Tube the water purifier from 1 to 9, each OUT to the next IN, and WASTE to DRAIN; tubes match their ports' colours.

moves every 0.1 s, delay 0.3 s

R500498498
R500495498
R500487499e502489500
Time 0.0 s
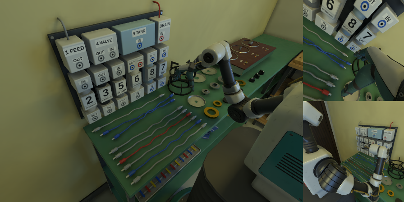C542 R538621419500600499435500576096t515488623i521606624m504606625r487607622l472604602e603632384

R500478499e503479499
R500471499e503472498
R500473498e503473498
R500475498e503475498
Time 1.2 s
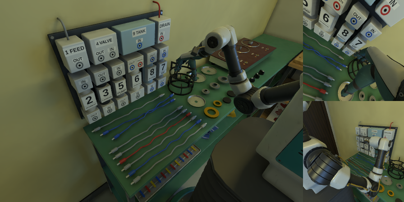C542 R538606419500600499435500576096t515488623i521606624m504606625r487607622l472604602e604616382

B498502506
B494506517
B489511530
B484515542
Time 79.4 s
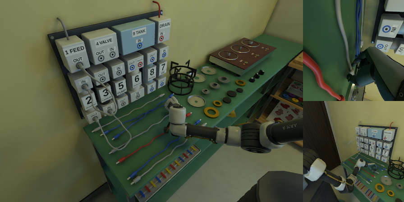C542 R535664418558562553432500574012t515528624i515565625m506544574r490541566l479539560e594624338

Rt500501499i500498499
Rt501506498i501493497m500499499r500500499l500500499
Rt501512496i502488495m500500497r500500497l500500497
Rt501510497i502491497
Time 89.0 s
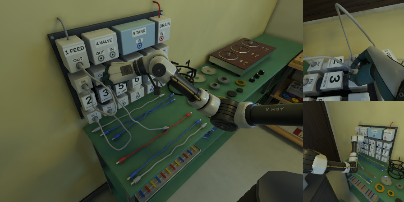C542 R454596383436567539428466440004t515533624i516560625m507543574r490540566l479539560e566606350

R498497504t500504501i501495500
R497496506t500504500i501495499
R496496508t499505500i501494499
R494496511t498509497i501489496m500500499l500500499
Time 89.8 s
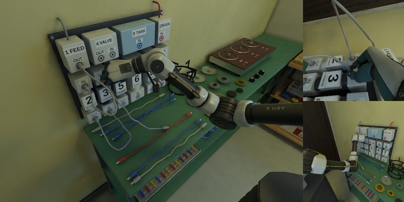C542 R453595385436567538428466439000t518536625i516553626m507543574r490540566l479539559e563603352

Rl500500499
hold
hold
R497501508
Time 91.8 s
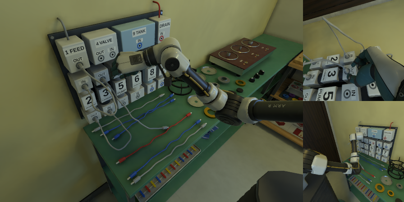C542 R468589383448575541417466456012t515528624i515566626m506543574r490541566l478539560e574607355

R541543503483533493500
R542543502484534494500
R542542500485534494500
R543542499485534494500
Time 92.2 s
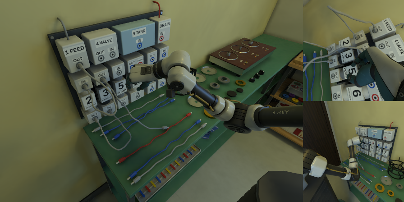C542 R482604385472587539404471496012t515528624i515566626m506543574r490541566l478539560e581613352

R542540499485534495500
R541540499487535496500
R538541498489534496500
R530543496491530496500
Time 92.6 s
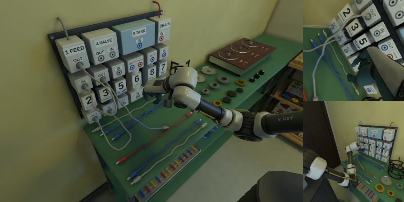C542 R499622385495596527412483545012t515528624i515566626m506543574r490541566l478539560e591619347

R521544495494523497500
R508539495497513498500
R499531495499505499500
R497517496
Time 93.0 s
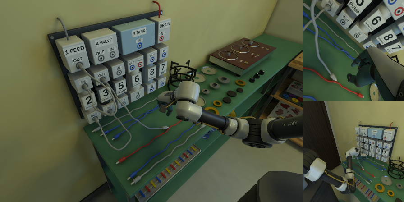C542 R515639385508599509442497581012t515528624i515566626m506543574r490541566l478539560e597623341

R498506498
hold
hold
hold
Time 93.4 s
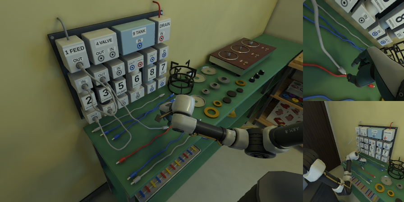C542 R517652383511599505452501588012t515528624i515566626m506543574r490541566l478539560e597626334

R498501498504500495500
R496505496507499489500
R493507494509499484500
R492508495509499483500
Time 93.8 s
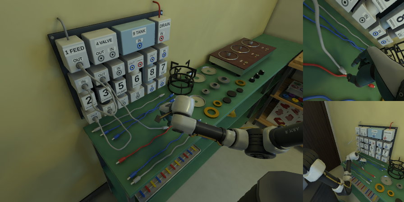C542 R516652383513599507451500587012t515528624i515566626m506543574r490541566l478539560e595627333

R492510495509499484500
R494512495508499487500
R495513495505499492500
R496512497
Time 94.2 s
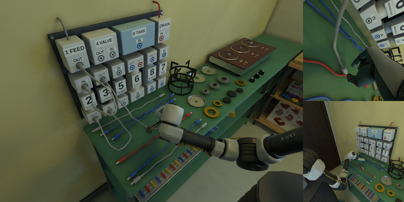C542 R514656382534592520450500587012t515528624i515566626m506543574r490541566l478539560e583628322

R499507498501500499500
R500502498
R500499499500500500500
R500498499
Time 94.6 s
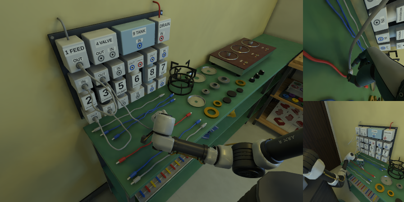C542 R513661381541588524450500586012t515528624i515566626m506543574r490541566l478539560e579628319

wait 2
Rt500504500i501494500
hold
Rt500504500i501493500
Rt499504500i500494500
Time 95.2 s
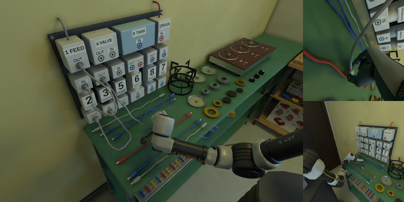C542 R513661381541588524450500586011t515528624i515566626m506543574r490541566l478539560e579628319

Rt500499500i500498499
Rt501505499i501494498m500500499l501500499
Rt502511497i502489496m501500497r500500497l501500497
Rt501516495i502487495
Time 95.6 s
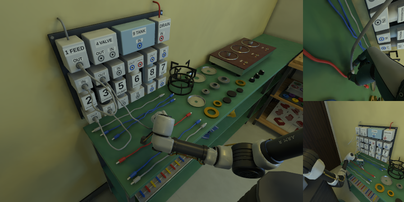C542 R513661381541588524450500586005t515532625i516560626m506543574r490541566l478539560e579628319

Rm500500497l501500497
Rt500511497i501490497m500500497r499500497l501501497
Rt501506498i501494498m500500497
Rm500500497r500500497l500500498
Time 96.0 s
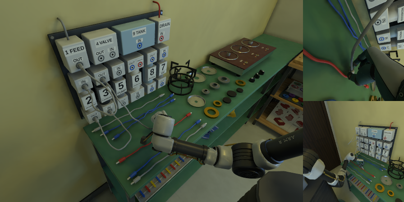C542 R513661381541588524450500586003t515533624i516558625m507543572r491541563l479539557e579628319

Ri501493498m500500497r500501497l500501498
Rm500500497
R501492499t501511497i501490497l500501499
R501482499t501512497i502488496m500501498r500501498l500501499
R499470500500499501500m500501498
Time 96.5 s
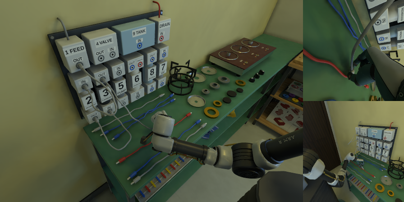C542 R513661381541588524450500586004t515532624i516558625m506544568r490541559l479540554e579628319

R497461501500496501500m500501498l500501498
R491455503500489503500m500501498r500501499
R484451505501480505500
R479451506503472507500
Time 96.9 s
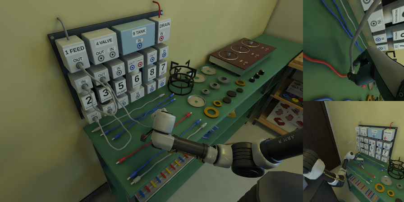C542 R512654381540588524449499586004t515532624i516558625m507545565r490542557l478541552e578627320

R476451505505469507500t501515495i502486495
R474450505507467508500t501517494i502484494
R473449504508468508500t502520493i503481492
R473448503509468507500t503522492i504479491
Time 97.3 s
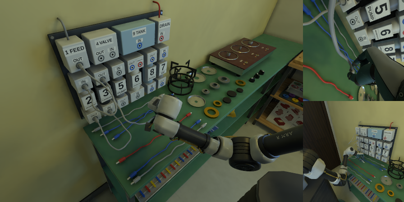C542 R506637384527590534430495571004t515532624i516558625m507545563r490543556l478542551e578626325

R472446503510468507500t503524491i504477490
R472446502511468507500t503525490i504476489
R474446500512468507500i504476489
R476447498512468507500
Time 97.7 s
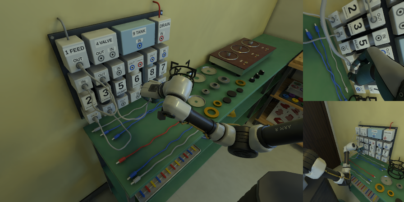C542 R494617386499587550407481532004t515533624i516558625m507545563r490543556l478542551e580623335

R478447496512468507500
R481450495511470508500t507524491
R482452497510473509500
R482460503508478508500
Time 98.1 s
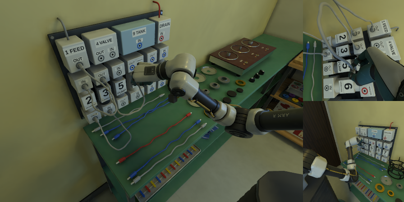C542 R481593386463575555407470478002t512534624i517558625m507545563r490543556l478542551e582610355

R480471512506485506500
R481484517503492504500
R483493516t508524490
R489497511500499500500
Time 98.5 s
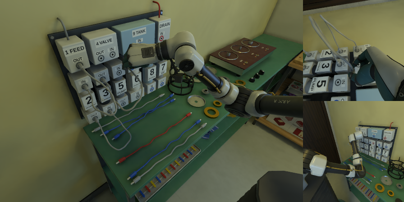C542 R472575386438562547424466444003t513534624i516557625m507545563r490543556l478542551e580599365

Rt507521492i503479491r499500499
Rt505514495i502487495m500500499
Rt503511497i498489496
Rt504510497i495488495
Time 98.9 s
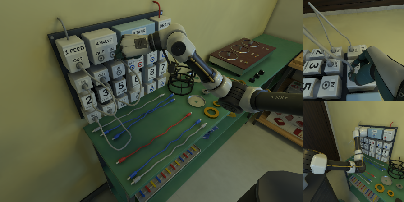C542 R465573392434560545428466440003t515534624i517558625m507545563r490543556l478542551e574596364

Ri499488496
Ri502489497
hold
R501498499500501501500
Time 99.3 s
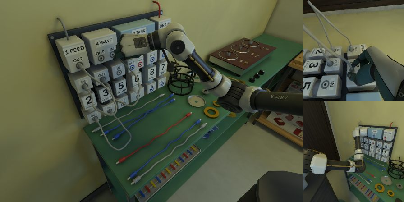C542 R466572392434560545428466440004t517533624i516558625m507545562r490543556l478542551e574596364

R500499501502503502500
R499500503503505503500
R497499503503504502500
R497498503t500511497i501488496m500500501
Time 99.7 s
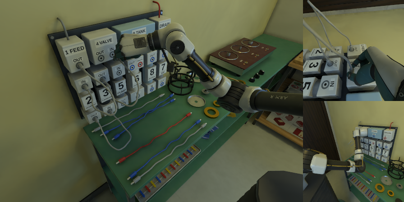C542 R466573393434560546427465441004t518533624i516558626m507545562r490543556l478542551e575597364

R496497504
R497498504
R498498503t501513496
Rt500516495i503485494
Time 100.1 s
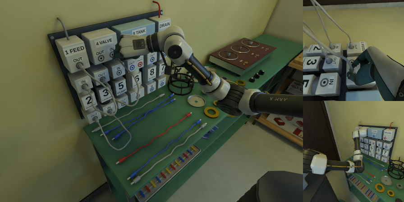C542 R465573394435557550426466443004t518533624i516558626m507545562r490543556l478542551e573598362

Rt499518494i503483493
Rt499520493i503481492
R499499501t499523491i503479490
R499499501500498500500t500525490i505477489
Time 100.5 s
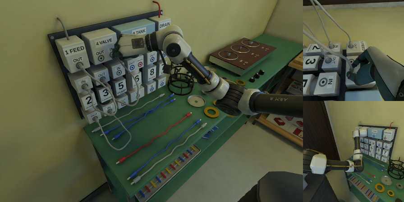C542 R464573395435557550426466443003t518533624i516557626m507545563r490543556l478542551e572598362

R499499501501492500500
R501498500501487501500t502521492i500480491
R504497497501489501500t502523491i504478491
R505497493t502525490i504477490
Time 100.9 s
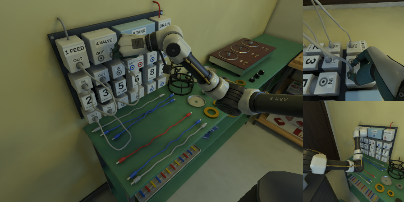C542 R463573396434557549427466441002t516534624i518557625m507545563r490543556l478542551e573597363

R505497490t502521492i504480491
R505497491t501513496i501487495m500500499
R504498495t502510497i500489496
Rt503510497
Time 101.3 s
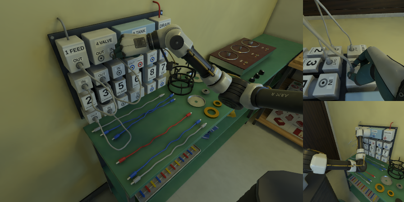C542 R464573394428556541435466433002t515534624i518557626m507545563r490543556l478542551e577594367

Rt503511497i502489496
hold
hold
R504497493
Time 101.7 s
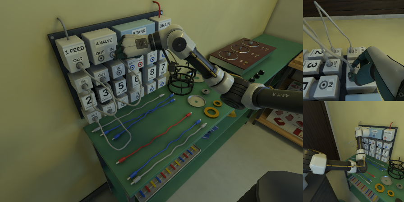C542 R465573393428556541435466432003t515533624i516558626m507545562r490543556l478542551e578594367

R510497486
R516499481500501500500
R519501480499502499500
R519511482497506496500
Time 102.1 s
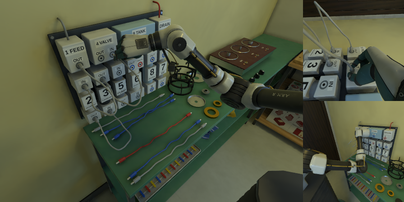C542 R466573393428556541435466432004t515533624i516557625m507545562r490543556l478542551e578595367

R517523487493512493500
R516536494489520491500
R516543501487526491500
R518548503486531491500t502515495i502488495m500500501
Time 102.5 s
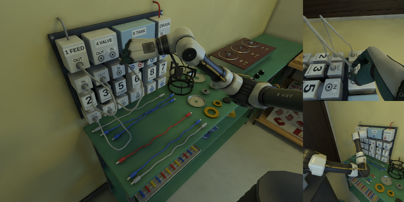C542 R473575386431558543431466436004t515533624i516557625m507545562r490543556l478542551e588596369

R521550502485533492500t502517494i502485494
R524552500485533493500t503520493i503483493
R526552498486533493500t503521492i503480492
R528552496487534493500t503524491i504478491
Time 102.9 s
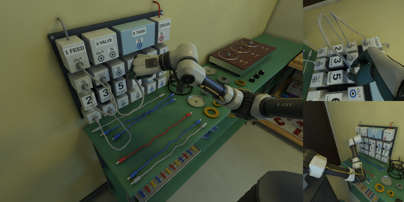C542 R482595386459576551409468474003t515533624i516557625m507545562r490543556l478542551e588611356

R529551495487535492500t504525490i505477490
R528549495488535492500
R527546496489535492500
R526545495490534492500
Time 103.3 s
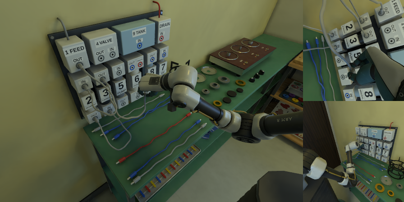C542 R492614386486587548405475517002t515534624i516557625m507545563r490543556l478542551e587620344

R525544493492534492500
R522543492495530493500
R517542492497524494500
R511538494498516496500t503520492i504480491
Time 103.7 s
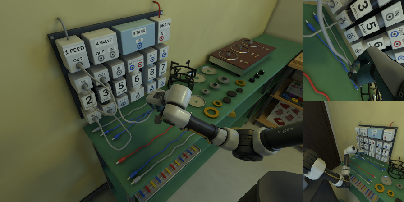C542 R506636384518594530426492567002t515534624i516557625m507545563r490543556l478542551e583626328

R506531497t502513496i502487495m500500499r500501500
R502525499500502499500t502510497i502490496
R501521499
R500514499
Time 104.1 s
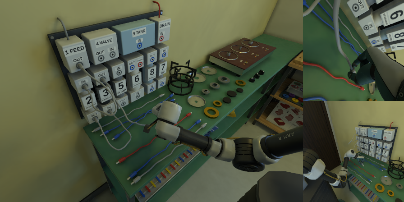C542 R512651381531593519448500586002t516534624i516557625m507545563r490543556l478542551e581628323

Rt501511497
R500500499
hold
hold
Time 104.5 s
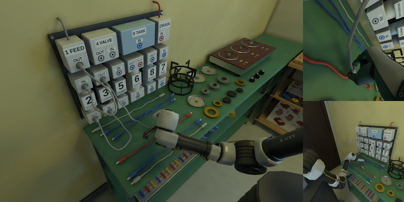C542 R513661381533593519450500587003t516534624i516558625m507545562r490543556l478542551e582628321

Rt501508498i501492498
R500499499t500502499i500498499
Rt500499500i500501500
Rt500497500i500503500
R500496499t500495500i500505500
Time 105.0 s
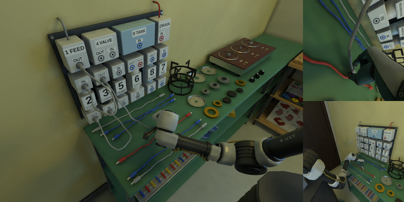C542 R513661381533593519450500586003t516534624i516558625m507545562r490543556l478542551e583628321

R501493499t500496500
R501487499t500498500i499503500m500498503r500498502l500499502
R501482499i499502500m500499506r500499503l500499503
R500475499t499500500r500498507l501497504
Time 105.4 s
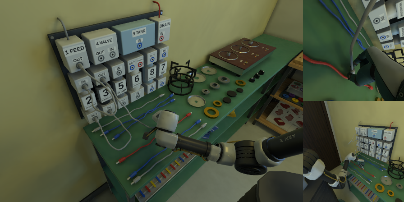C542 R512661381533593519450500586008t516530624i516561625m507545562r490543556l478542551e582628321

R500472499m500500504r500500505l501499505
R500479499m500498504r500499503
Rm500498504r500500502l500500503
Rm499499504r500500502
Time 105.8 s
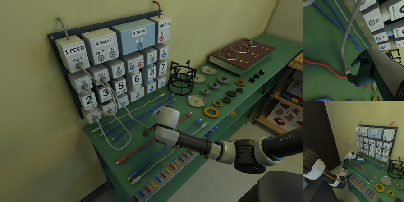C542 R513655381533593519450500586011t516528624i515565625m507544567r490542559l478540554e582628322

Rr500500502l500500502
hold
R502499500500501503500m500501501r500499501l501500501
R504501501497503507500m500501501r500499501
